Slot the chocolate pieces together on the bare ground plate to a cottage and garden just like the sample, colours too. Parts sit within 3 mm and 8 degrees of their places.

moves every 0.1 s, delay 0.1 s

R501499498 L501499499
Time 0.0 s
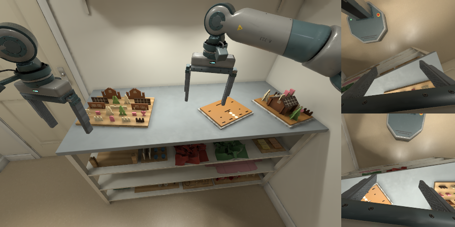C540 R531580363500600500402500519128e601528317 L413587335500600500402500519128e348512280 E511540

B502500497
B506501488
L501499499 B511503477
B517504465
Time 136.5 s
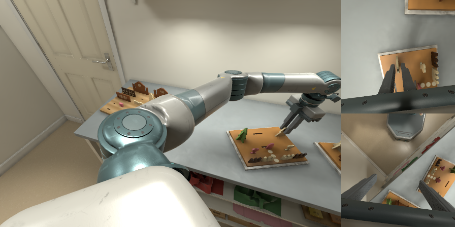C542 R627578274500600500464500593128e626527190 L639634364500600500510500400018e553570365 E569543

L471463510500501500500
L454470518500503500500
L441480523500504500500
L433489527500505501500
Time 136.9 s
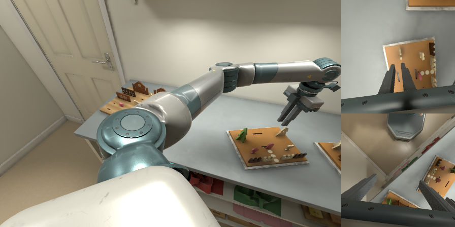C542 R627579274500600500464500593128e626527190 L629623368501600500508500400018e546565372 E569543

L430493527499505501500
L430495527499506501500
L429496527500506501500
L429496526500506501500
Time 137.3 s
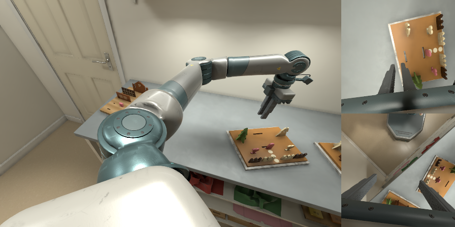C542 R627578274500600500464500593128e626527190 L607621377501600500502500400018e526565384 E569543

L429496526500506501500
L430496527499507501500
L430496527499507501500
L431495527500508501500
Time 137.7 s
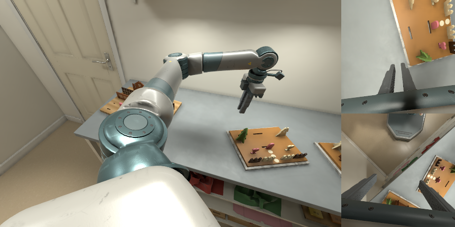C542 R628578274500600500464500593128e626527190 L585620386500600500495500400018e503564392 E569543

L431495526500508500500
L431495526500508500500
L430495527500508500500
L430495527500508501500
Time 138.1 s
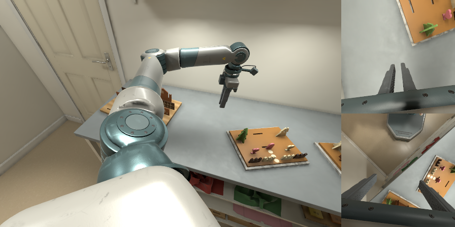C542 R628578274500600500464500593128e626527190 L562619395501600500486500401018e480561395 E569543

L430495527500508501500
L431495527500508501500
L431495526500507501500
L431495526500507500500
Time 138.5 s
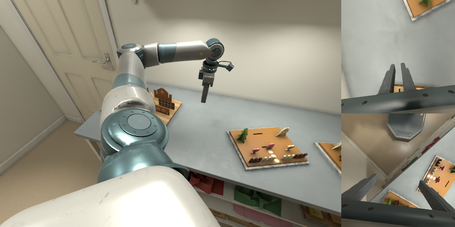C542 R628578274500600500464500593128e627527190 L540618405500600500477500403018e458556393 E569543

L431495526500507500500
L431495527500507500500e449483480
L431495527500507500500e454484479
L430496527500507501500e457486478
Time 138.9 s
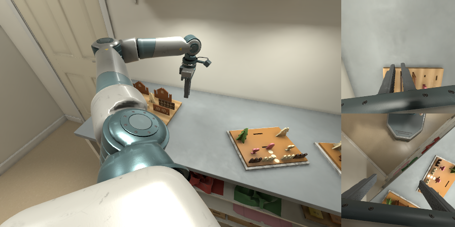C542 R628578274500600500464500593128e627527190 L518616414500600500469500405018e439549386 E569543

L430496527500507501500e459487477
L431495527500506501500e464489478
L431495526500506500500
L431496527501505500500
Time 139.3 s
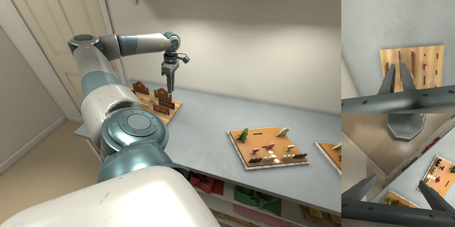C542 R628579274500600500464500593128e627527190 L495616423500600500462500408018e424545379 E569543

L433498526501505500500
L438501523
L449505519500503501500e486500489
L463510514e492503494
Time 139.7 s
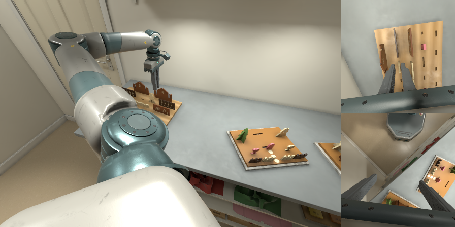C542 R628579274500600500464500593128e627527190 L474616432500600500457500410018e415541372 E569543

L477511508e497504498
L488508504e499502499
L495503501501500500500e501501501
Le501500501
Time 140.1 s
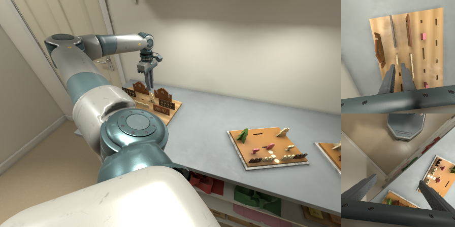C542 R628579273500600500464500593128e627527189 L466619435500600500456499410018e413542370 E569543

hold
hold
L500507499
L501516500
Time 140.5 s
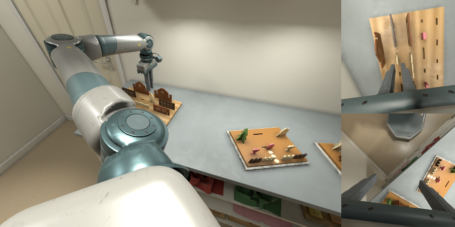C542 R628579274500600500464500593128e627527190 L466620435500600500456500410018e412542369 E569543

L501525500500501500500
L500530500
L500527499
L499520498
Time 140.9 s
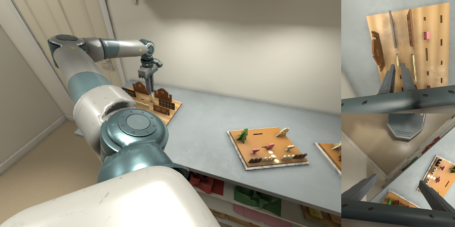C542 R628579274500600500464500593128e627527190 L467628435500600500455500411018e413543370 E569543

L499511498
hold
hold
hold
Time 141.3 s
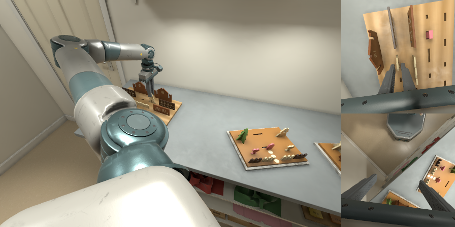C542 R628579274500600500464500593128e627527190 L467632435500600500455500411018e414543371 E569543

hold
L500499499501500500482
hold
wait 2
L499495499
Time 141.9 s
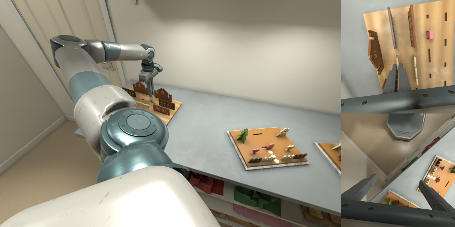C542 R628579274500600500464500593128e627527190 L467632435500600501455501411005e414543371 E569543

L499488499
L499477499e499499499
L499465498e498498498
L506455495e499498499
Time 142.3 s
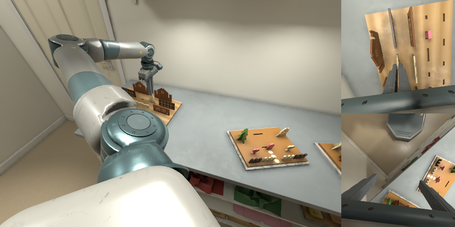C542 R628579273500600500464500593128e627527189 L466628435500600501455501411005e414542370 E569543

L517449491499501500500e503498502
L532452485500503500500
L546462480500505500500
L557474475500507500500
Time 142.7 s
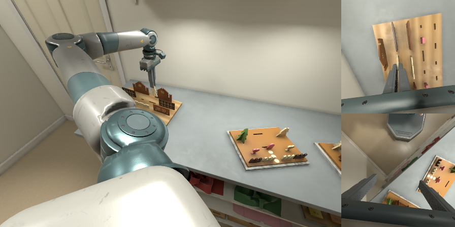C542 R628579274500600500464500593128e627527190 L473613433500600501454501411005e414541370 E569543

L562485473499508500500
L564491472499509500500
L564495471499509499500
L565496471500510499500
